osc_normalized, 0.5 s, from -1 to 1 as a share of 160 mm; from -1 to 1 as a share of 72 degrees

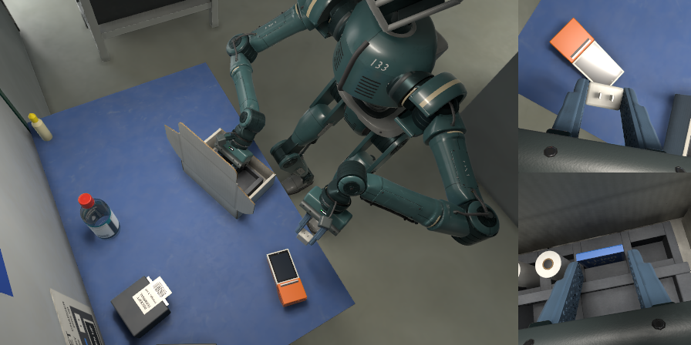R 550 -33 47, 65 16 -74, 25 -97 0, 46. L 493 301 225, 43 10 -90, 26 -97 2, 33. Base. Camera 828 443 1136, -32 -34 -89, -83 55 9

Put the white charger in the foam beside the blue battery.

[-0.027, -0.093, 0.379, 0.000, 0.000, 0.000, 0.16, 0.066, -0.720, 0.001, -0.002, 0.016, 0.000, 0.53, 0.000, 0.000, 0.000]
